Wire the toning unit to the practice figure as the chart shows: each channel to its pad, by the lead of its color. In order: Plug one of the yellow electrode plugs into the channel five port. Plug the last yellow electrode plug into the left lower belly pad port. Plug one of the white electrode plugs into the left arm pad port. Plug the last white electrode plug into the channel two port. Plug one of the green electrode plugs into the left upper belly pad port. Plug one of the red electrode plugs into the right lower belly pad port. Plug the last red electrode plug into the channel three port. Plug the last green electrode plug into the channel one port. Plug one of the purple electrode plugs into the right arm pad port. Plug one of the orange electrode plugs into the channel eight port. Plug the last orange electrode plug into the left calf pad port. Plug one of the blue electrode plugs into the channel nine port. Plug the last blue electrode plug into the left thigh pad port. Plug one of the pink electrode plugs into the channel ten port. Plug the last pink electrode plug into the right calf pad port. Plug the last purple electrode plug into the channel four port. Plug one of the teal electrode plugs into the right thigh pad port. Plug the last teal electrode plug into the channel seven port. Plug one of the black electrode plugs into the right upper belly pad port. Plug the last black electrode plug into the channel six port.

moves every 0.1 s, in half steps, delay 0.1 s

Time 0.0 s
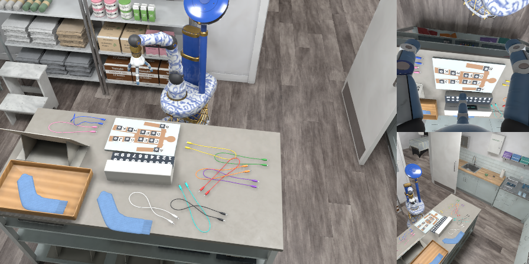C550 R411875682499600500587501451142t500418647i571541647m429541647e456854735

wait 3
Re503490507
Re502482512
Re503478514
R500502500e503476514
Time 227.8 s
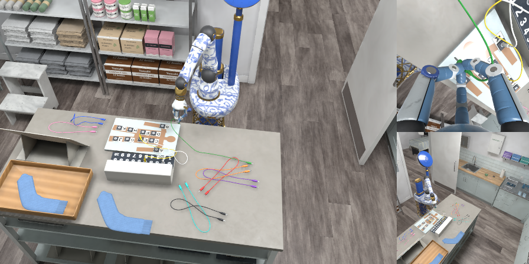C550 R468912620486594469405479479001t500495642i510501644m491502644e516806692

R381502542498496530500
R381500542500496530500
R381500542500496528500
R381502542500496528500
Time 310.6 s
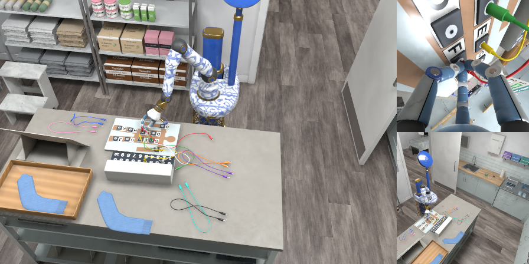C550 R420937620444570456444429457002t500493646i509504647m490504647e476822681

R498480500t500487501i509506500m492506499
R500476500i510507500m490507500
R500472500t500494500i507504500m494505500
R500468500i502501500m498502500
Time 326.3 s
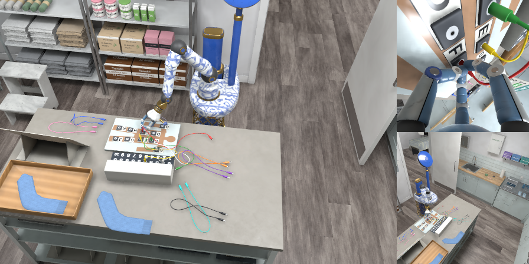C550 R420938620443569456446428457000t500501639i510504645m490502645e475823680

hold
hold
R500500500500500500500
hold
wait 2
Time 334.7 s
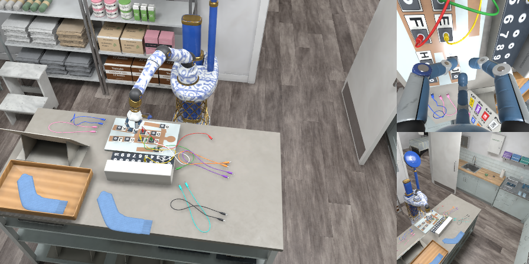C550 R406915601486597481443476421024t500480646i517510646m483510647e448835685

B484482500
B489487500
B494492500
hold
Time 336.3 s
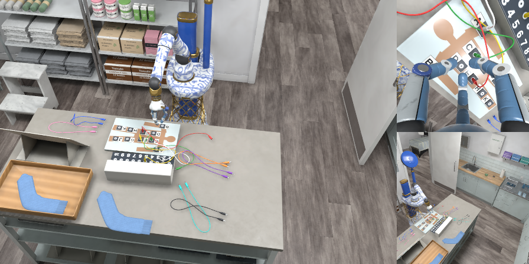C550 R451913616507592463402500481024t500480646i517510646m483510647e462816708

R627510525494556452500
R625510525496554450500
R624510523498554450500
R626510523502550450500
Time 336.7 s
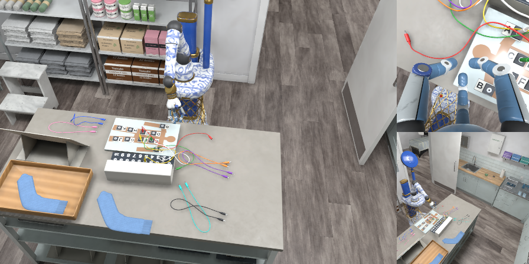C550 R480916621522585452409536522024t500480646i517510646m483510647e468812714

R622512522502544452500
R592510518503532464500
R559510513502520476500
R549512508502514480500
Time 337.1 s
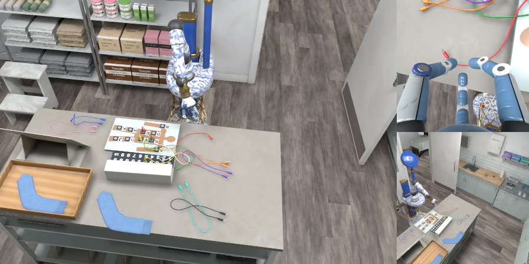C550 R501918625531578446431558544024t500480646i517510646m483510647e466812714

R547514508502514482500e413530469
R549512512503514484500e380552458
R563518511502518476500e372588433
R586538515503522470500e389622401
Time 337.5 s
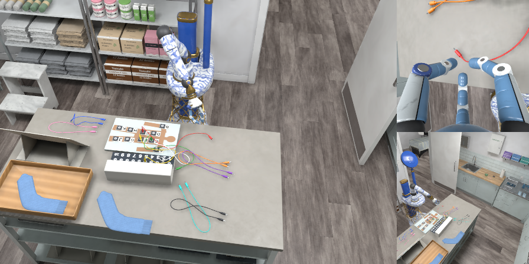C550 R513923628535575444446565554024t500480646i517510646m482510647e444824704

R581542511502518476500e437618403
R561540511501508486500e478588426
R535528509499502492500e496550458
Re501518486
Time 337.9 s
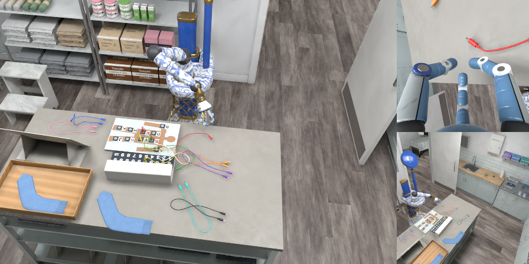C550 R527931629540571442460571558024t500480646i517510646m482510647e437843688

R502502500500500500500
R500500500
R500500498
R496510472500496500500
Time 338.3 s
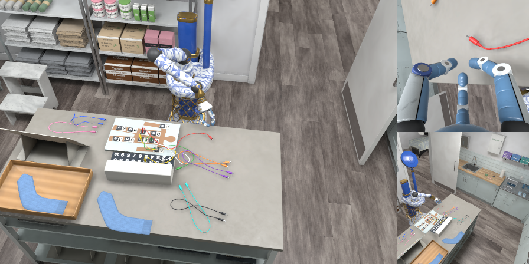C550 R527931629540571441460571559024t500480646i517510646m482510647e437843688

R495524442500492500500
R495534436500490500500
R494540448500492500500
R495540468500494500500
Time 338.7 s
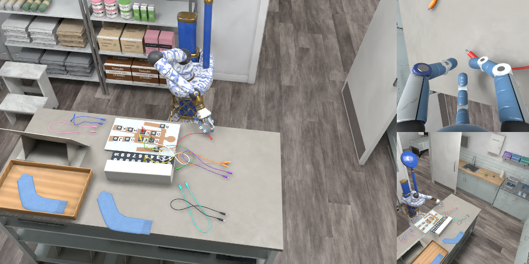C550 R526938617543571444456570556024t500480646i517510646m482510647e439848683

R497536486
R498528496
R500522500
R500512500
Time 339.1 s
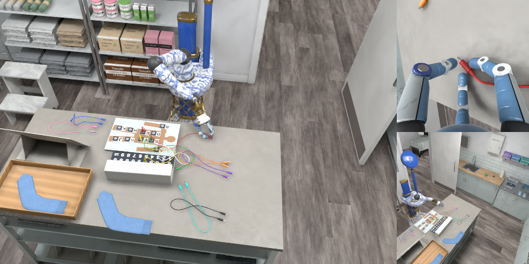C550 R526945615544571445456570556023t500480646i517509646m483510647e437855679

R500504500
hold
Rm500502500
Rt500501500i500502501m501501500
R500506500t500504500i497500501m504499500
R500508500
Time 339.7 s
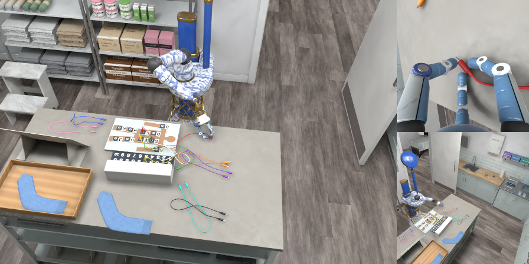C550 R526945615544571445456571555019t500482646i516507646m484507646e437856679

R500510500t500504500i496500501m504500501
Rt500504500i496501501m503500501
R500508498t500504500i496501501m503501501
R500508498t500504500i500504501m499504501
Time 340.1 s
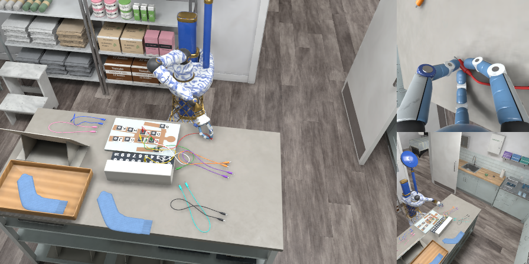C550 R525946615544571445456571555009t500487646i512503646m488503646e437857679

Rt500504498i493501498m507500498
R502508498t500513492i482494489m518494489
Rt500521486i472489480m528488480
Rt500521486i471488478m529488478
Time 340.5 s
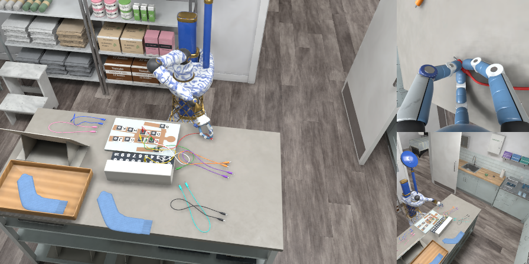C550 R526946615544571445456571555003t500490644i510501644m490501644e437857679

Rm527490480
Ri473490479m527490480
R500498500
R500486500t500518489
R500476502
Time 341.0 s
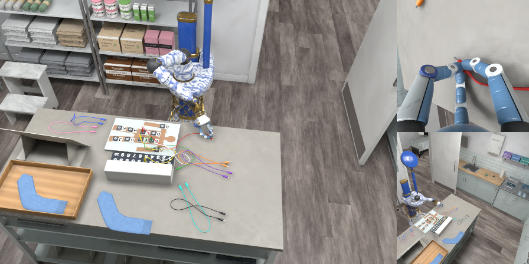C550 R526946615544571445456571555001t500494643i509500644m490501644e437856679

R500472502
R500482500i473489479
R500492500
hold
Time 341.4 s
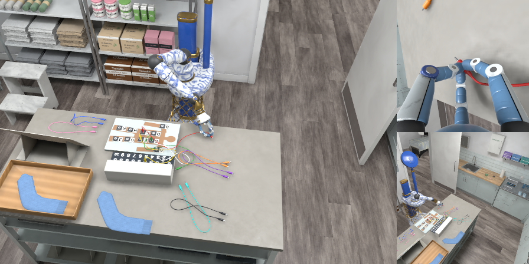C550 R526941615544571445456570555001t500494643i509501644m490501644e438851681

hold
R487460489493494509500e514454523
R472420480488486519500e542398551
R468406479481474532500e589364573
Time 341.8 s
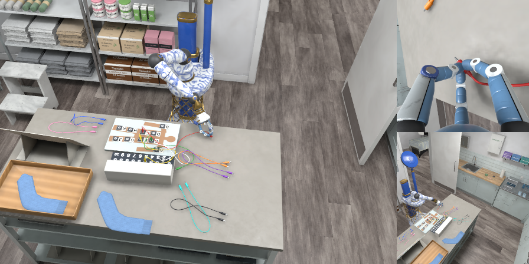C550 R523935613542571444450570551001t500494643i509501644m490501644e442840686

R468408477475466540500
R468416473477468540500t500515490
R467426471479472538500e634428569
R463432469477470538500e580464547
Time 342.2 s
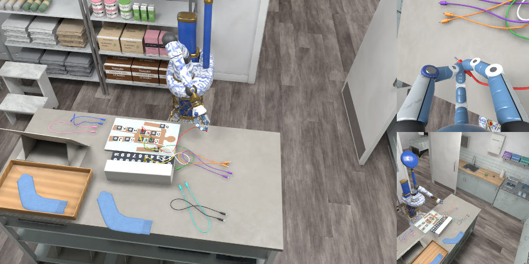C550 R516915608536572441423558525001t500494642i509501644m490501644e471817703

R447452464478466544500e544484524
R440464457478464548500e521496506
R436480453480464550500e505506490
R434492452482464550500
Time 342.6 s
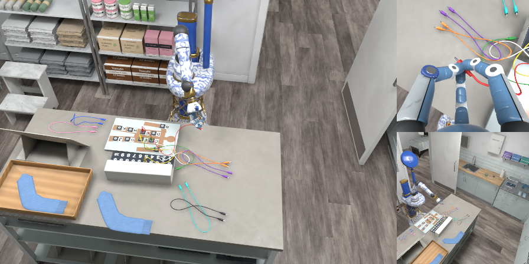C550 R504905600527573437405530494001t500494642i509501644m490501644e477816705

R434498453482464550500
R436500453482464550500
R434500451484464552500
R436500451486464551500
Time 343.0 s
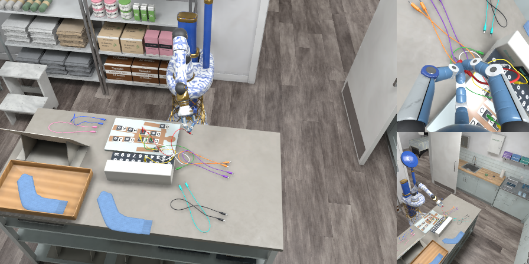C550 R489905589517573434407490465001t500494642i510501644m490501644e474819699

R436500453488464551500
R432500452490464551500
R429500450490464551500
R427500446492464553500
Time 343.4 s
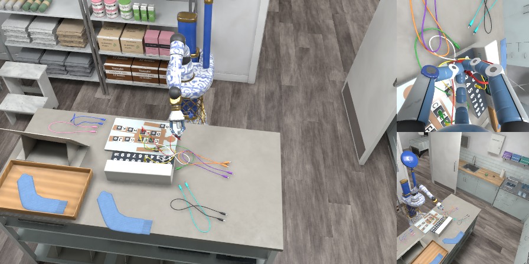C550 R474905578507573432432453443001t500494642i510501644m490501644e471825692

R425500444494464553500
R421512441494464553500
R417532441496466552500
R427554450498474542500
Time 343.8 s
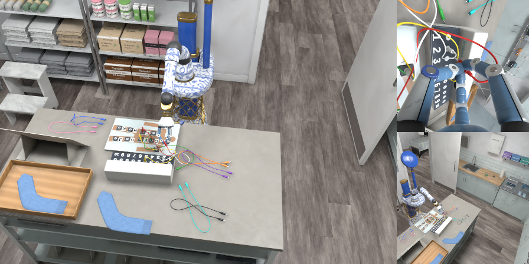C550 R456907565497571430475432432001t500494642i510501644m490501644e465835683

R455572468498486522500
R479572484499494508500
R492558495
R498538500
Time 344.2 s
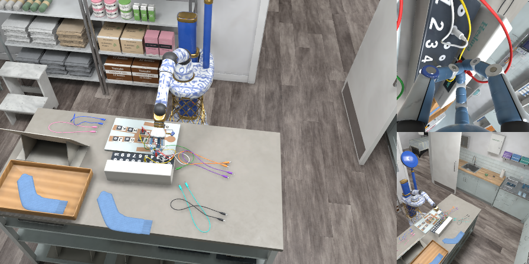C550 R446921558493570429494429430001t500494642i510501644m490501644e460845676

R502518502
hold
hold
hold
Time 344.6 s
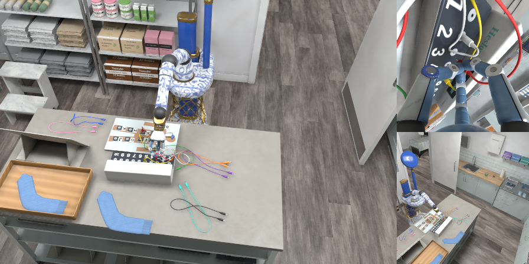C550 R447925558493570429493429430001t500494642i510501644m490501644e460846675

R500500500
R502504496
R501506494
R501506494
R502506496
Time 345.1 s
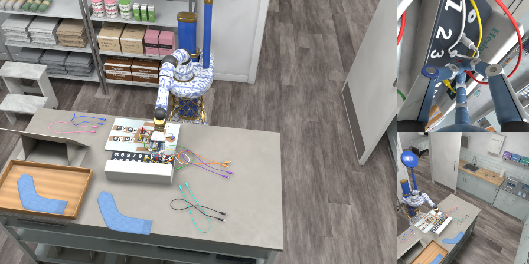C550 R447926557493570429493429430001t500494642i510501644m490501644e461847674

R502506498t500516490i472489479m528489479
R500504498
R500504500
R500504500t500516489
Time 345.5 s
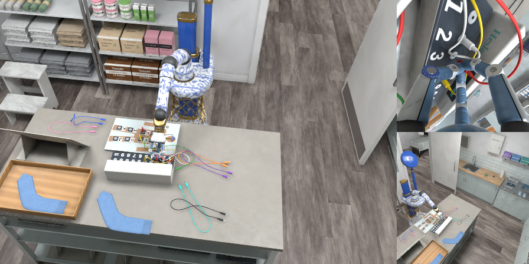C550 R447927557493570429493429430001t500495643i509501644m490501644e461848674

R500504500i472488478
hold
hold
R500500500
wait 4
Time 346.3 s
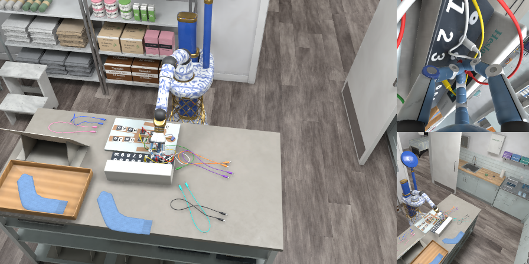C550 R447927557493570429493429430001t500495643i509501644m490501644e461848674

hold
R500494500
R500490500500500502500
R500484500
R502482500
R500488500
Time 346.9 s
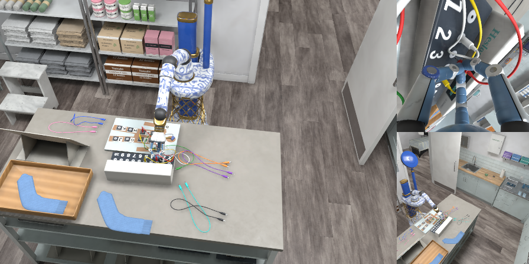C550 R447925557492570429494429430001t500495643i509501644m490501644e461847675

hold
hold
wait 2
R502506502502498500500
R502510502502498502500
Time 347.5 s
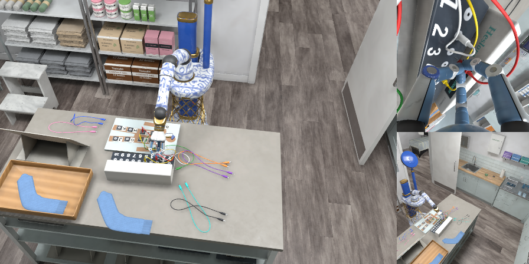C550 R447924557492570429494429430001t500495643i509501644m490501644e461847675

R502508502
R502506502
R500506502
R500506500
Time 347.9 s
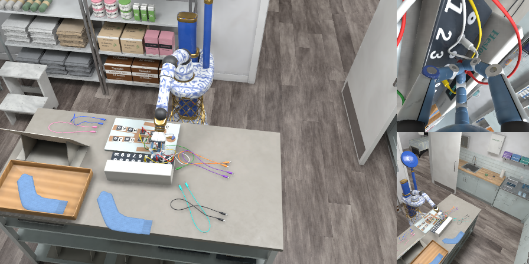C550 R447926557492571430495429429001t500495643i509501644m490501644e462847674

R500504500
R500504500
hold
R500502500
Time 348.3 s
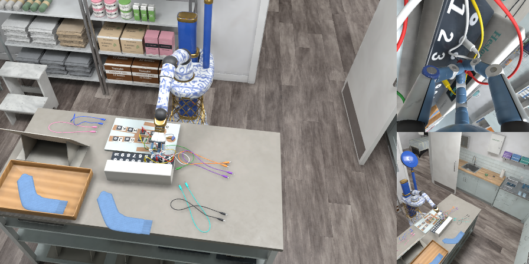C550 R447927557492571430495429430000t500495643i509501644m490501644e461848674

R500502500
R500504500
hold
R500500500
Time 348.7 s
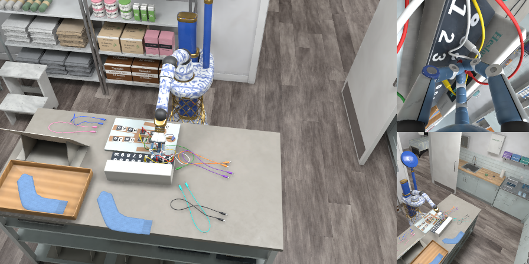C550 R447927557492571430495429430000t500495643i509501644m490501644e461848674

hold
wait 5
R500498500
R500494500500500498500
hold
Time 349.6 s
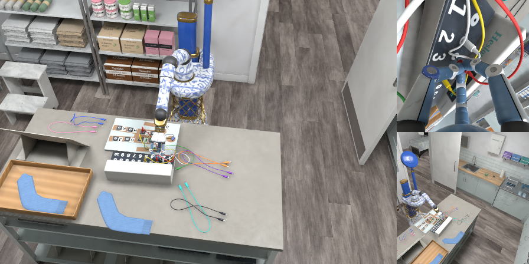C550 R447927558493571430494429429001t500495643i509501644m490501644e461848674

R502498500
R504500500
R502502500
hold
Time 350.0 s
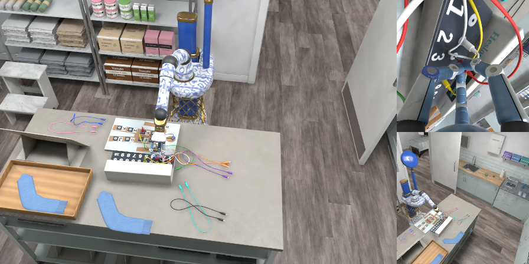C550 R448926557493571430494429430001t500495643i509501644m490501644e461848674

R500502500
R500502500
R500504500
hold
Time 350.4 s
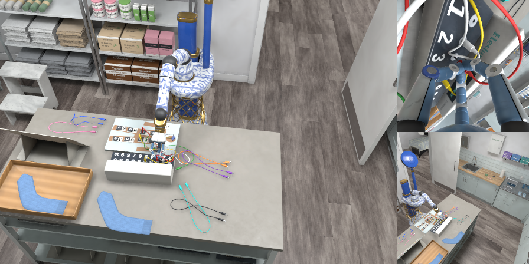C550 R448927558493571430494429430000t500495643i509501644m490501644e461848674

hold
R500502500
hold
R500504498
hold
R500504500
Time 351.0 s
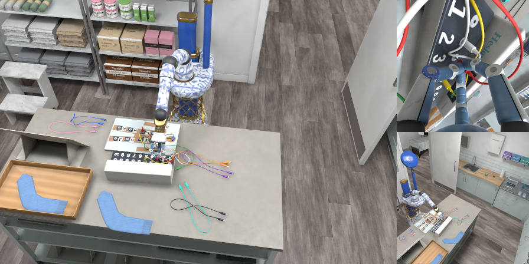C550 R448928557493571430494429430000t500495643i509501644m490501644e461848674

R500500500
hold
hold
hold
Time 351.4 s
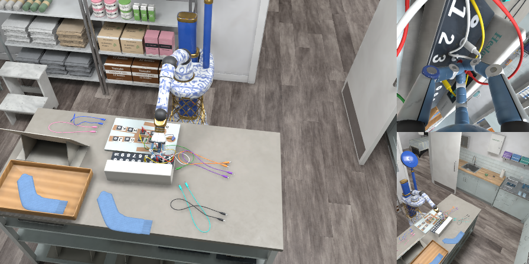C550 R448928557493571430494429430000t500495643i509501644m490501644e461848674

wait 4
R502502500498500502500
hold
R500502500
hold
hold
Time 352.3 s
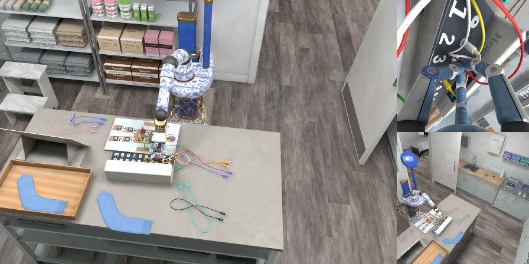C550 R448928558493570429494429430000t500495643i509501644m490501644e461848674

R500504500
hold
R500500500
hold
hold
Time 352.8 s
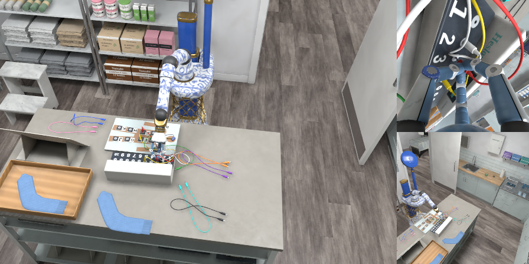C550 R448928558493570429494429430000t500495643i509501644m490501644e461848674

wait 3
R500500498
R500498498
R500496498502500498500
R498496496
R496500494
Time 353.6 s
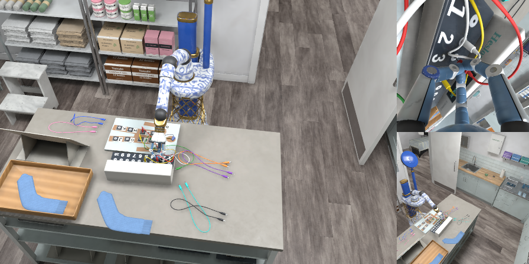C550 R448927557493571430494429430000t500495643i509501644m490501644e461848674

hold
R500502498
hold
R500504500
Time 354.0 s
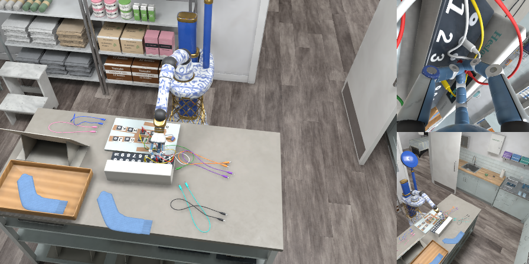C550 R447927557493571430494429430000t500495643i509501644m490501644e460849674

hold
hold
R500502500
R500504500
hold
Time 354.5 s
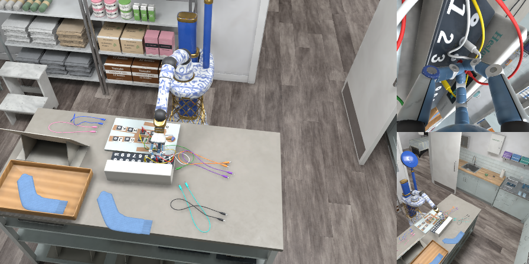C550 R447928557493571429494429430000t500495643i509501644m490501644e460849673

hold
R500504500
hold
R500504500
hold
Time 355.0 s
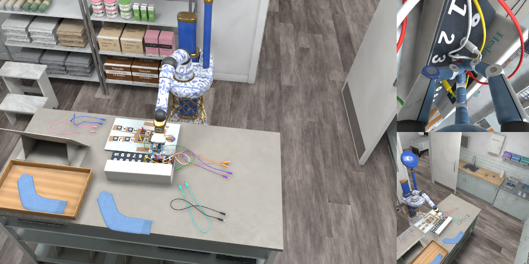C550 R447928557493570429494429430000t500495643i509501644m490501644e460849673

R502506500
hold
R500500500
hold
hold
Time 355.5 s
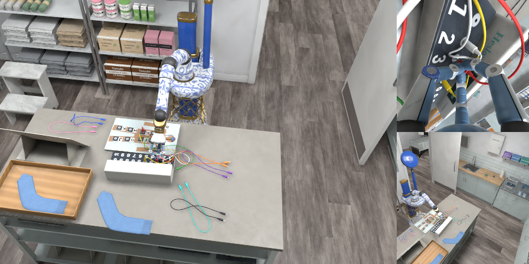C550 R447928557493571429494429430000t500495642i509501644m490501644e460849673

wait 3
Rt500518487i469486474m531487474
R500508500t500520485i467485471m533485471
R500514500m534485471
R500518500t500520485i466485470
R500518500m534485470
